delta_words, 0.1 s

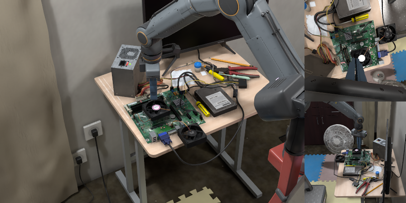R -42 1216 1392, 0 100 0, 4 0 -100, 4. Camera 1312, -3 67 74, 100 4 0

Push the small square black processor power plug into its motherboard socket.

R right 2 down 1 near 11 ccw 9 close 4
